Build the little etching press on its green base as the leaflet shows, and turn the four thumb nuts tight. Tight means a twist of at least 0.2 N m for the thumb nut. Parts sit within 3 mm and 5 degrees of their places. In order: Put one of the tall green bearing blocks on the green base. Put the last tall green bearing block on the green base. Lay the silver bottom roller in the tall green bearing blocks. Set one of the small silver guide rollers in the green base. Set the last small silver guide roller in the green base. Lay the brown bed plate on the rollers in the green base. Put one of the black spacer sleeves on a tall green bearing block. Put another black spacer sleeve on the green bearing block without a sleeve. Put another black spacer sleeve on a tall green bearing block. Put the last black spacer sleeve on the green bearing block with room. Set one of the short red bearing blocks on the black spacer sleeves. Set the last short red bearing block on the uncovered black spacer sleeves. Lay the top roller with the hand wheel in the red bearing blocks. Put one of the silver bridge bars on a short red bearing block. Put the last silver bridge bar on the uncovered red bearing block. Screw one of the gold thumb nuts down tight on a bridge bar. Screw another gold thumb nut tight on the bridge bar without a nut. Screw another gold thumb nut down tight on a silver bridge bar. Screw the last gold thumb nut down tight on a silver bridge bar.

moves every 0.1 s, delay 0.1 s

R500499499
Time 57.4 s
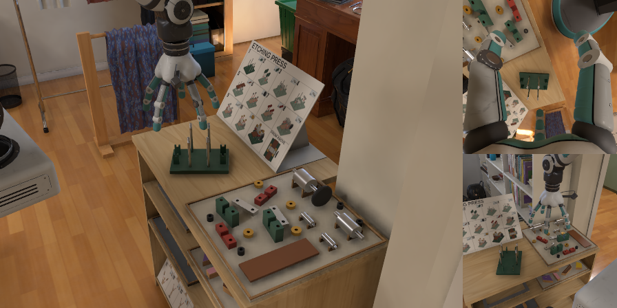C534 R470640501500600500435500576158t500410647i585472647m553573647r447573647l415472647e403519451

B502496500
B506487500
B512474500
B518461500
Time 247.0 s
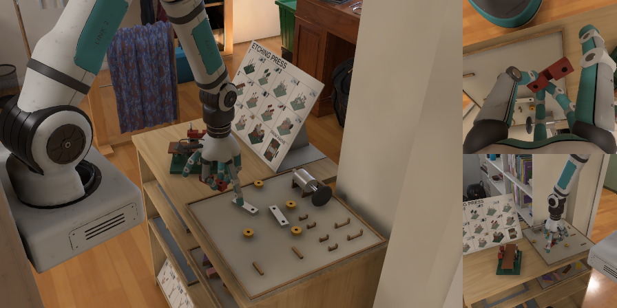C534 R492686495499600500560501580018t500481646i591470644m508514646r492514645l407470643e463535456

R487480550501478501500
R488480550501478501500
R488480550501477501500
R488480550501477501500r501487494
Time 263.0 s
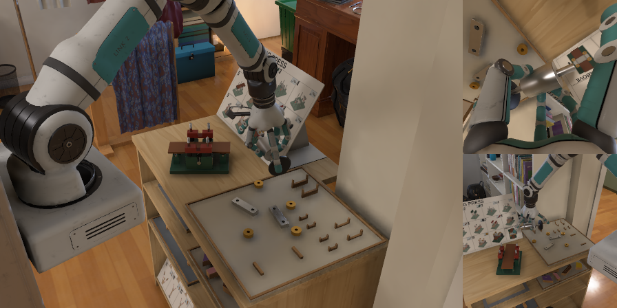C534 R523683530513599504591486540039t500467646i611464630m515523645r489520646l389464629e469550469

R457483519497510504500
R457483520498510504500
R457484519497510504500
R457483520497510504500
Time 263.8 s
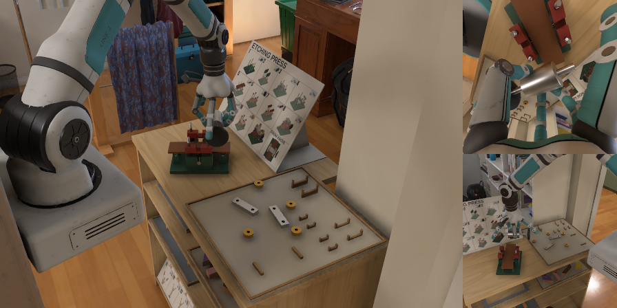C534 R486672547502600494599498513039t500468646i611464630m515522645r490520646l389464629e453547477

R472500512499504502500
R481507507
R491516503
R497522500
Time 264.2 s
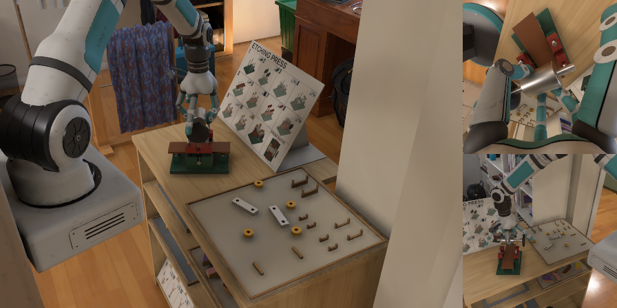C534 R477674552501600493600500509039t500468646i611464630m515522645r490520646l389464629e450548479

R499523499
R500518499500500500500
R500508498
R500500498
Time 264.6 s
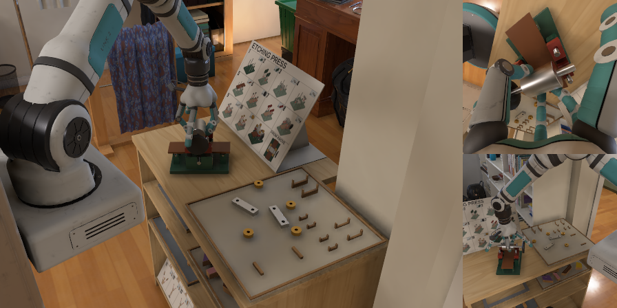C534 R477685552501600492600500509039t500468646i611464630m515522645r490520646l389464629e451554484

hold
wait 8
R500497498499500500500
R500498498498500500500
R500499499498500500500
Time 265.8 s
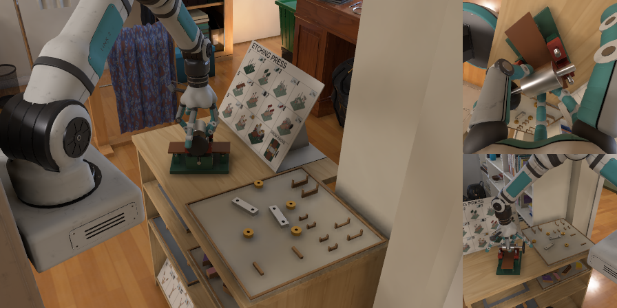C534 R477684551501600492600500509039t500468646i611464630m515522645r490520646l389464629e451555484

R500501499
R500502498
R500503498
R500502499
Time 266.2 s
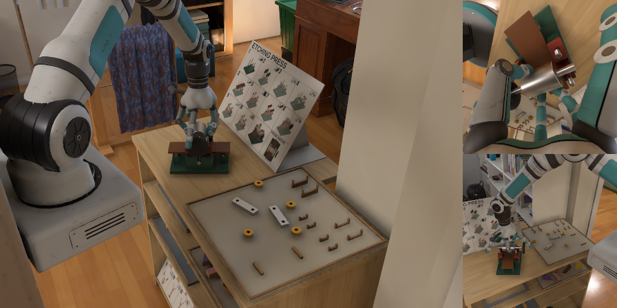C534 R477686551501600491600500509039t500468646i611464630m515522645r490520646l389464629e451556485

R500502499
R500502499
R500503498
R500502498
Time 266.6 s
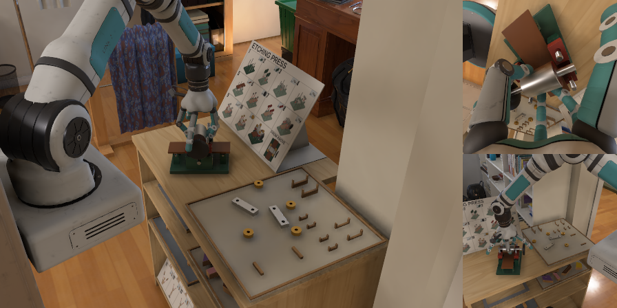C534 R477688551501600491600500509039t500468646i611464630m515522645r490520646l389464629e451557485

R500502499
R500502499
R499503499
R500502499
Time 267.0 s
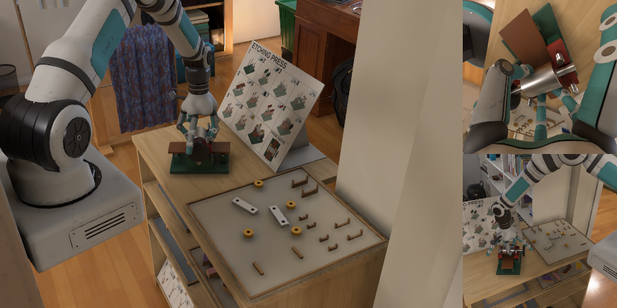C534 R477691551501600491600500509039t500468646i611464630m515522645r490520646l389464629e451559486

R500502499
R500501498
hold
hold
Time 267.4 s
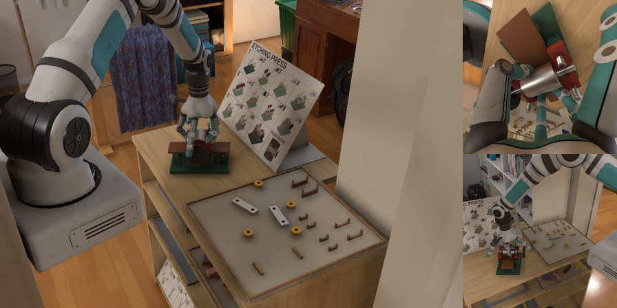C534 R477693551501600491600500509039t500468646i611464630m515522645r490520646l389464629e452560487

R500497499
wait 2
Rt500493500m503505499r496505499
Rt500489500
Rt500487500m504505499
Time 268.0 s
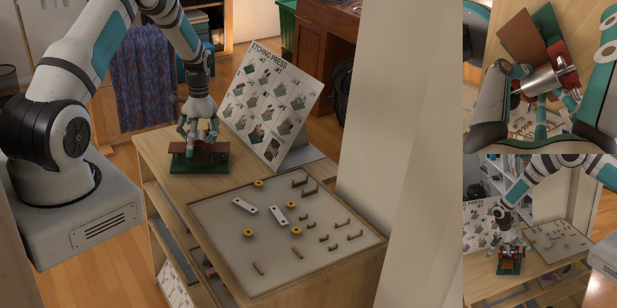C534 R477693551501600491600500509042t500465646i611464630m516524644r489521645l389464629e452560487

Rt500492500m505506500r496506500
R499501498t500500501m504505501r495505501
Rt500504500m503503502r495502501
Rm501501502r495500502
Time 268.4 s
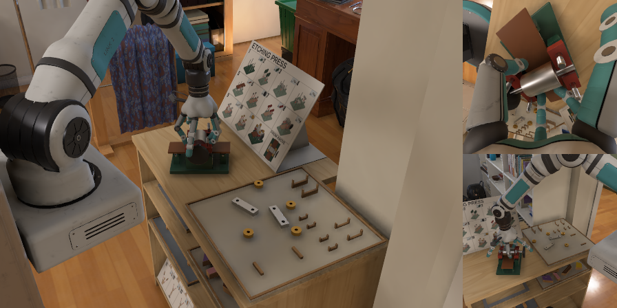C534 R477693552501600490600500509058t500457647i611464630m521530644r485527645l389464629e452560487

R500500498r493498503
Rt500501500m500499501r491497502
Rm501499501r490497502
Rm501498502r489498502
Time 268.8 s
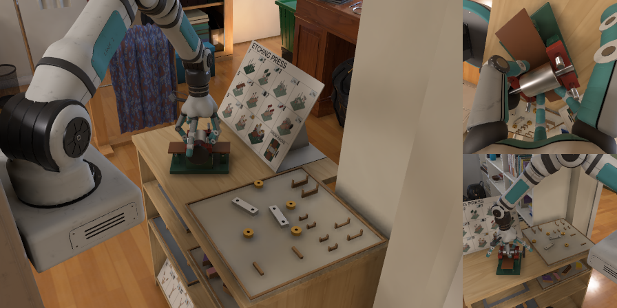C534 R477692552501600491600500510056t500460646i611464630m521530647r482526647l389464629e452560487

Rm502498501r489499501
Rm503498501r488500501
Rm504498500r488501500
R499500496m505499499
Rr488502499
Rm505500498r488502500
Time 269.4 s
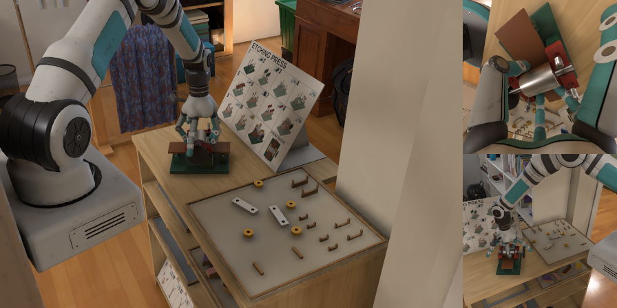C534 R477692552501600491600500510056t500460646i611464630m521529646r482526645l389464629e452560487

Rm506500498r488502501
R499493496m506500499
R499485496m506500501r490499502
R500474497m504499502r492497502
R501467496m498501502r497496501
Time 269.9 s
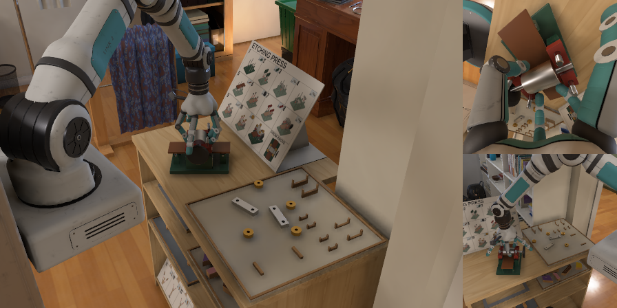C534 R477689551501600490600500510061t500460646i611464630m526529645r476526646l389464629e451556485

R506469489500499500500m495500501r505500501
R512479479500496501500r510501500
R522490466501490501500r507502500
R528498455502485501500r503501499
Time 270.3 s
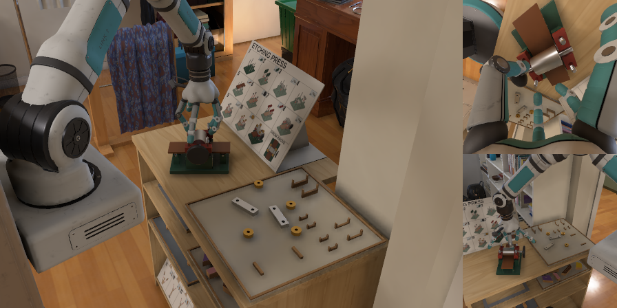C534 R479678547501600491599500512058t500459646i611464630m523530647r478525647l389464629e451550480

R531502449502482502500
R532505448502481502500r499500500
R532507448502480501500
R532507449503480501500
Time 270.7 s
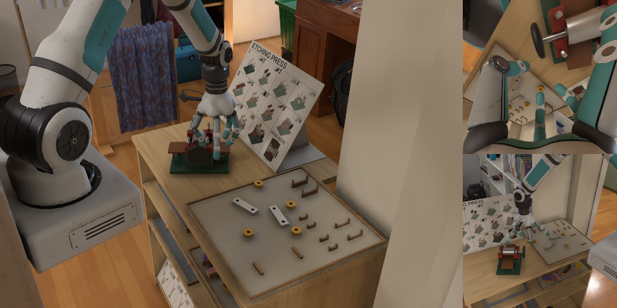C534 R494680525500600495592502540057t500460646i611464630m522530647r481526646l389464629e460541467

R532507449503481501500
R532508448502481500500
R530511451502482500500
R527515456501485500500
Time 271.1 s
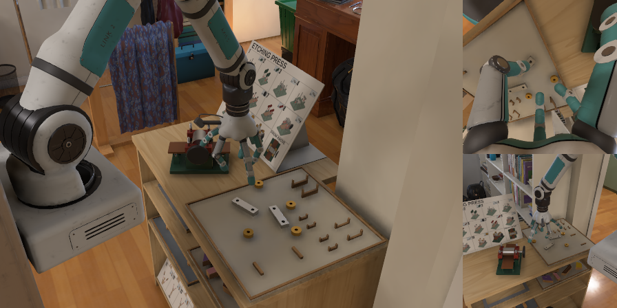C534 R508683503500600499577501564057t500460646i611464630m522530647r481526647l389464629e468539458

R520522468501490500500
R512526482500495499500
R504527492
R500524497
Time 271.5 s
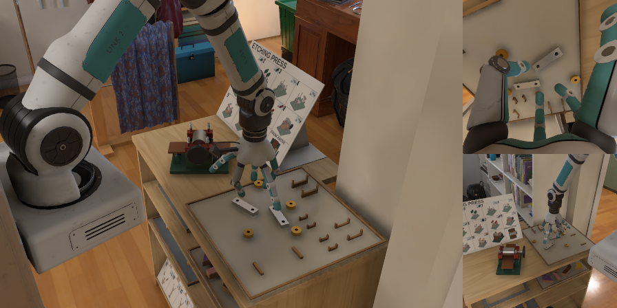C534 R515693492499600500568500574057t500460646i611464630m522530647r481526647l389464629e476544457

R499515499
R500505499
hold
hold
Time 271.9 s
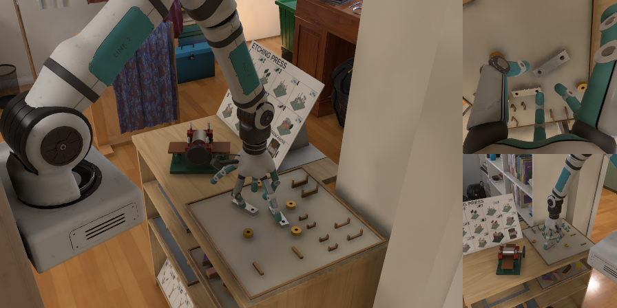C534 R515699492500600500568500573057t500460646i611464630m522530647r481526647l389464629e478547459

hold
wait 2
R500503499t500503500i502499499m498498500r502497500l499500500
R500507499t500506500m496495500r503496500
R500510499t500509500m494492500r503496500l499500500
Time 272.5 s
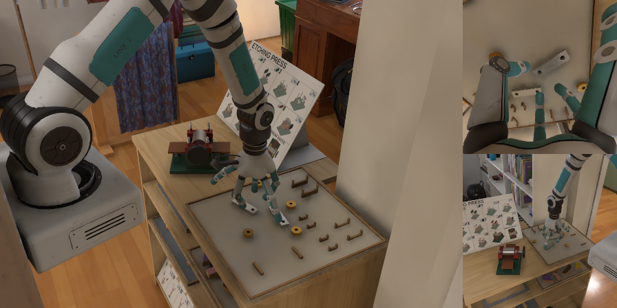C534 R515700492500600500568500573055t500461646i613464629m521529647r482525647l388463629e478547459

R499511499t500511500m497496500r503497500
R499512499t500505500m497496500
R500512499501501500500t500505500
R500512499t500501499i499500501m498498499r501498499
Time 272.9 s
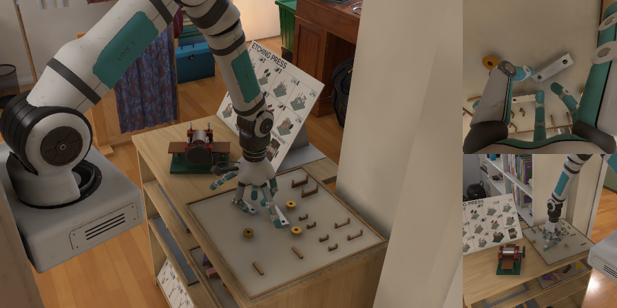C534 R515705492500600500568500573040t500471646i613463628m517523647r485522647l387463629e480551461

R500510499t500507497i496501504m496495497r504494497l502501502
R500506499t500502500i500500501m499499500r500499500l501500500
Rt500503499i499500501m498497499r502497499l501500501
R500499499t500507497i498501502m496495497r504495497l503501503
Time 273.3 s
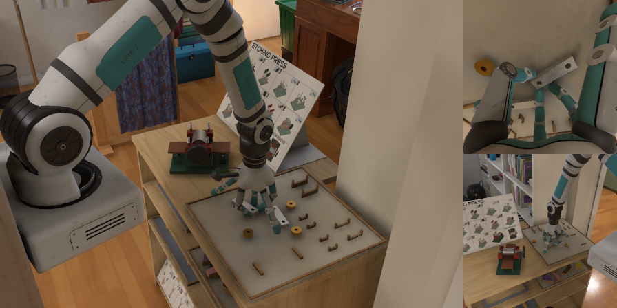C534 R515709492500600500569500573032t500475645i612464630m514520645r487519646l389464631e482554462

Rt500498501i501500499m501501501r499501501l499500499
Rt500497502r497504502l499500499
hold
Rr498503501l496499496
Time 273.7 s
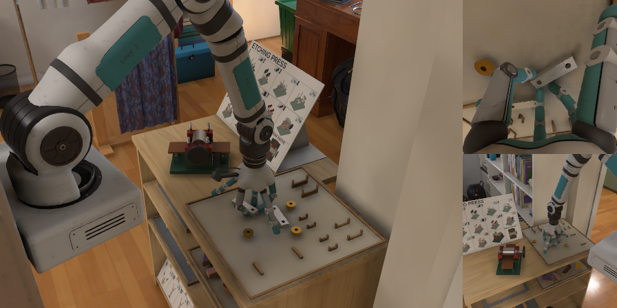C534 R515709492500600500569500573033t500475646i611464631m514520646r486519646l390464632e482554462

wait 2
Rt500503500m498497500r502497500l498499498
Rt500504500m497496500r503496500
Rt500504500r503496500
Rt500504500m497496500r503495500
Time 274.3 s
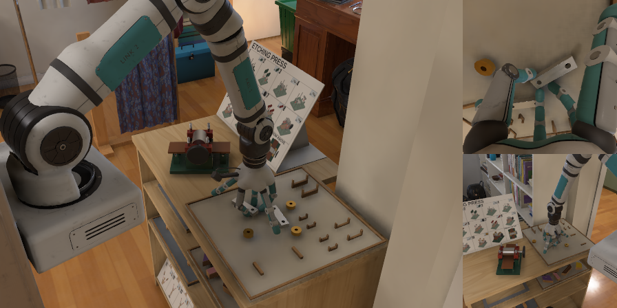C534 R515709492500600500569500573028t500478646i611464631m513518647r487518647l389464631e482554462

Rt500504500m497496500r503495500
Rt500504500m497496500r503495500
Rt500499500m497496500r501499499
Rt500505497i501500499m497496497r504495497l499500499
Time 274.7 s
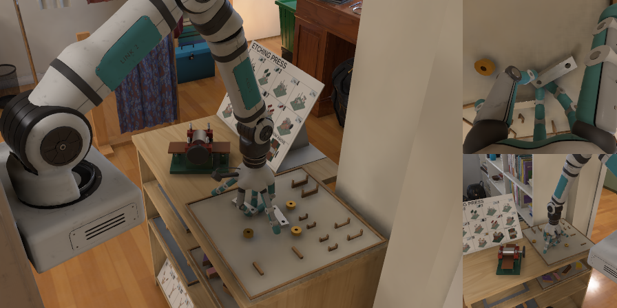C534 R515709492500600500569500573022t500480647i611464631m511515647r489515648l389464631e482554462

Rt500512493i498500502m495492494r506491493l502501502
Rt500518490i495501504m493489491r508488492l505502504
R500496499t500516491i493502506m494489493r506489493l507502506
R500490499i493502505m495490494l507502505
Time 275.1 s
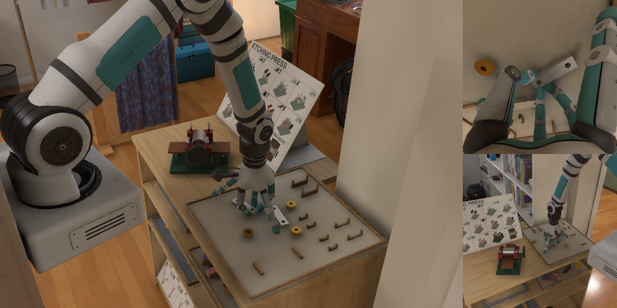C534 R515709492500600500569500573018t500481646i608465634m508514645r492514645l393465634e482554462

R498481502500499500500i494502505r504489494l506502505
R496474508500498500500i495502504m497490494l505502504
R491469518500495500500i494502504l505502504
R485468531500491501500i498501502l502501501
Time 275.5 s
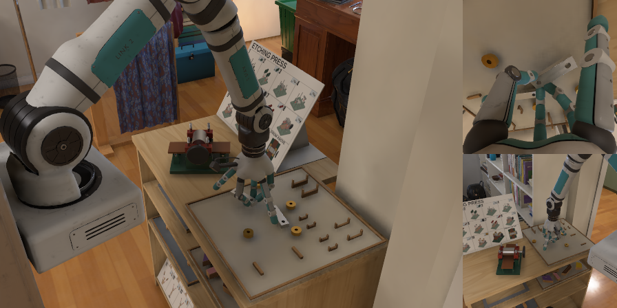C534 R513699496500600500566500575018t500481646i600467640m508514645r492514645l400468640e476547461

R481468540500487501500
R479470545500485501500i499500500m497489495r503488494
R479472547500484502500
R479473546500484502500
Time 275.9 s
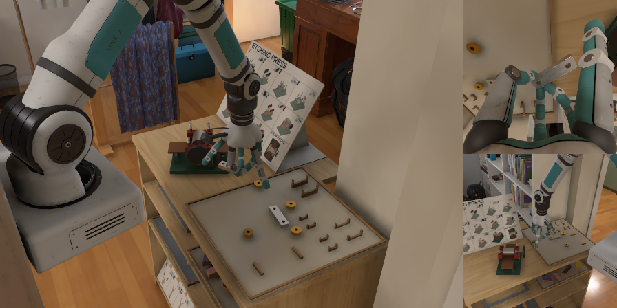C534 R505686515499600500549501587018t500481646i597468641m509514645r491513645l405469643e466543465

R479472546501484502500t500516491i496501502m498489494r502488494
R478472547501484502500
R478472547501484501500i495502503
R479473547501484501500
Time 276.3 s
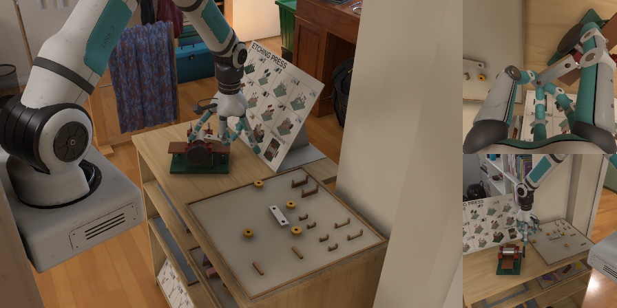C534 R496675535497600499527501596018t500481646i594469643m509513645r491513645l405470643e459543470

R479473546501484502500i497501501m499489495
R479474546501484502500
R480477542501487501500
R482484537501491501500i499501501m499488495r501487494
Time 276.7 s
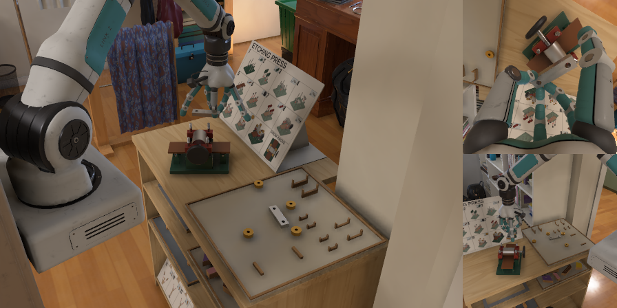C534 R487664555495600499504501600018t500481646i590470644m509513645r491513645l405470643e454547477

R486495528501494501500
R492506518
R496518509
R498529502
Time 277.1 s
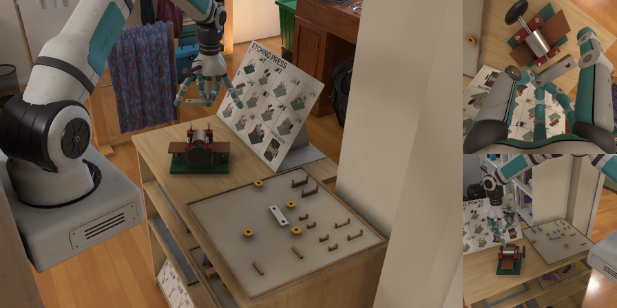C534 R483665564495600499499501600018t500481646i590471645m509513645r491513645l405470643e453552481

R499531499
R500526498m500488495r500487495
R500516498
R500507498
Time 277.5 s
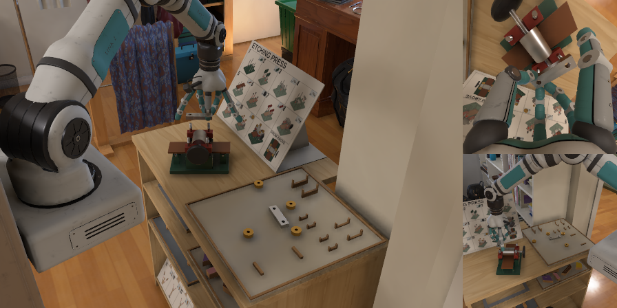C534 R482678565494600499499501600018t500481646i589471645m509513645r491513646l405470643e454559485

hold
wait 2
Rm501488494
hold
hold
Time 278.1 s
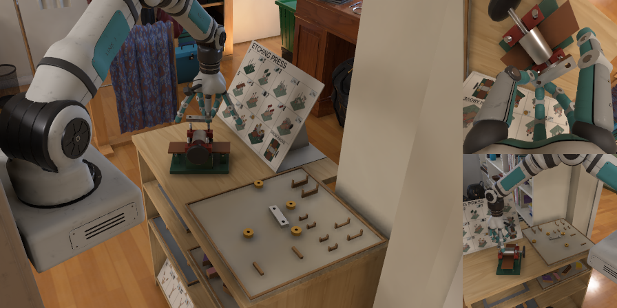C534 R482679565495600500499500600018t500481646i589471645m509513645r491513646l405470643e454559485

R500499499500500499500t500517490m502488495r499487494
R500500499500499496500
R499501499500499496500
R499502499
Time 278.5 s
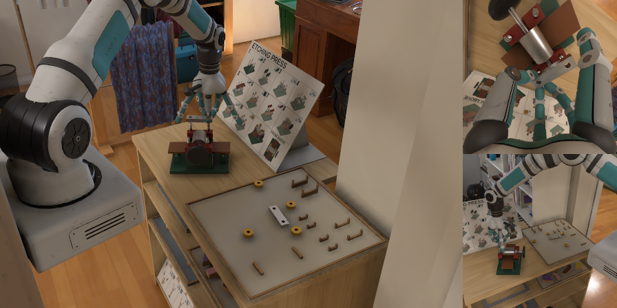C534 R483679565497600500499500600018t500480646i589471645m509513645r491513646l405470643e454559486

R500503499500500499500
R500504499
R500504499
R500503498m502488496r498487495
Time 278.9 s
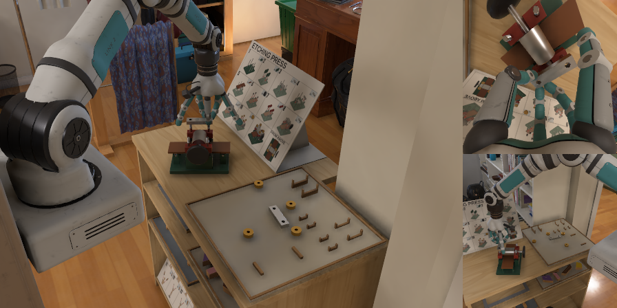C534 R482681565499600499498501600018t500480646i589471645m510513645r491513646l405470643e453560486

R500503498
R500503498
R500504499
R500503499
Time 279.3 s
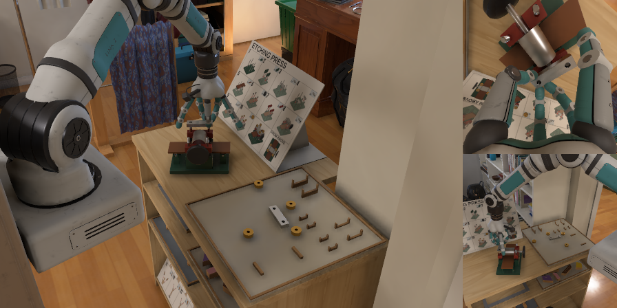C534 R482683565499600499498501600018t500480646i589471645m510513646r491513646l405470643e453561487

R500503499
R500503498
R500503498
R502501499
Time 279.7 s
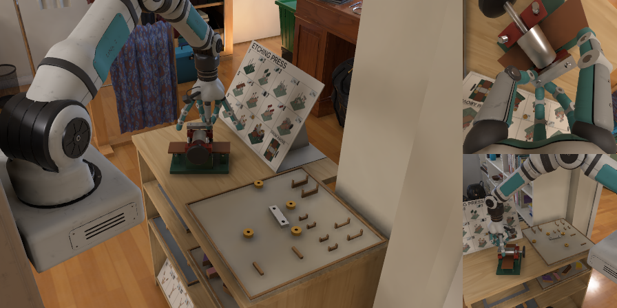C534 R482685565499600499498501600018t500480646i589471645m510513646r490513646l405470643e454562487

R501499498
R500499497t500518489m503488495r497487495
R499499497
R498499499
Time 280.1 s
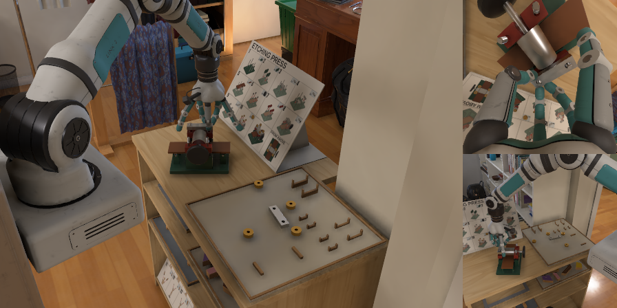C534 R483685565499600499498501600018t500480646i589471645m510513646r491513646l405470643e454562487

R498499500
R499499501
R501499500
R501499498
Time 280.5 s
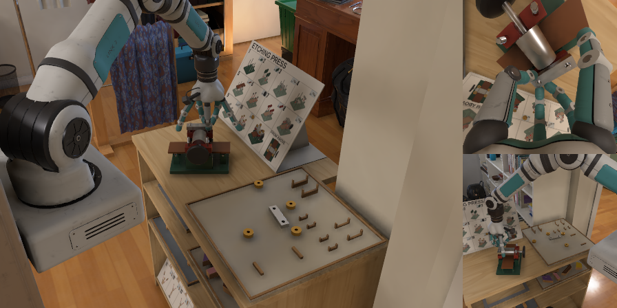C534 R482685565499600499498501600018t500480646i589471645m510513645r490513646l405470643e454563488

R501500498
R500501498
R500503498
R500503498
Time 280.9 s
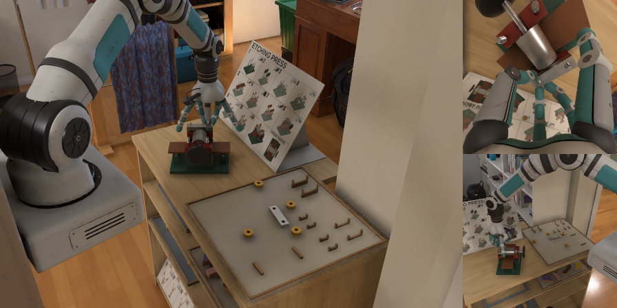C534 R482686565499600499498501600018t500480646i589471645m510513645r490513646l405470643e454563488

R500503499
R500502499
R500502498m504489496r496487495
R500500498
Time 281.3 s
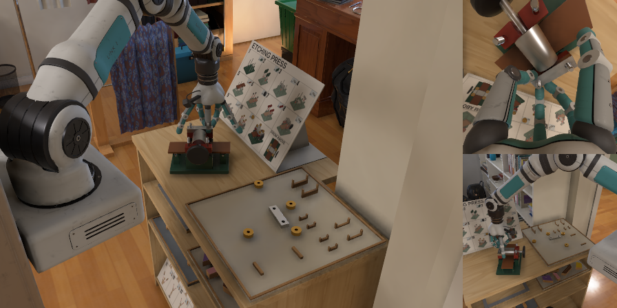C534 R482688565499600499498501600018t500480646i589471645m510513645r490513646l405470643e454564488

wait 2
Rt500510495m500495498r500495498l497499498
Rt500499500m499500500r501500500l499500500
Rm501500500r499500500
Rt500499500m501500500r499500500
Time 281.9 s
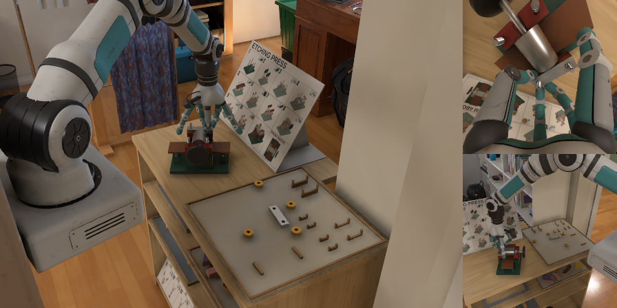C534 R482688565499600499498501600021t500479646i589471645m510514646r491514646l405470643e454564488

Rm502500500r498500500
Rt500499500i502499499m502501500r498501500
Rt500495500i505498497m505506500r495505500l496498497
Rt500494500i513496492m506507500r494508500l490496493
Rt500496500i516495489m504506500r496506500l488496491
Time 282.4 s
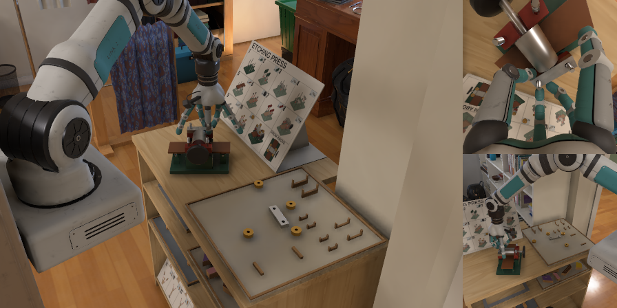C534 R483688565499600499498501600031t500474646i594470643m514518646r486518646l401468641e454564488

Rt500499500i515495490l488496491
Rt500501500i511496492l492497493
R500498499i507497494l493498494
R500494499i504499496
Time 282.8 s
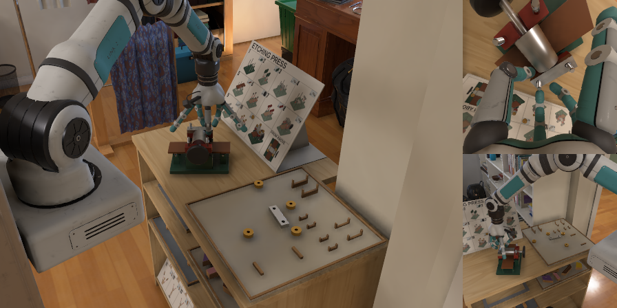C534 R483688565499600499498501600037t500474646i611464631m516521646r484521646l390464632e454564488

R500489499i502499498
R500482497i504499496
R502475495i504499496
R507475488500502500500
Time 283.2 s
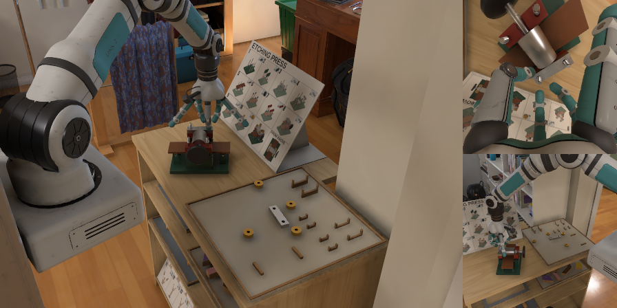C534 R483683564499600499498501600037t500474646i611464631m516522646r484521646l388464630e454561487

R514483476500505500500
R521493464500511500500i503499497
R527499456500516500500
R529504452500520500500
